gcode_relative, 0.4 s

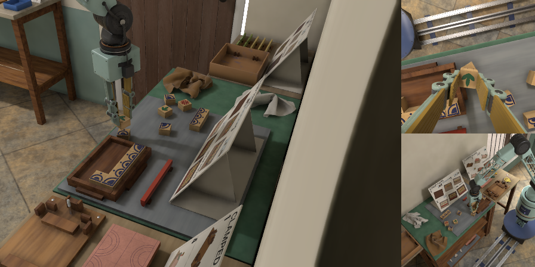R 644 -348 938, 1 0 -100, 94 -35 1, 38. Base. Camera -201 -897 1645, 75 24 -61, 35 -93 7

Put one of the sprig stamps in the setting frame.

G91 G1 X-108.3 Y-21.5 Z-0.2 A-0.1 B0.2 C-41.7 S27.6
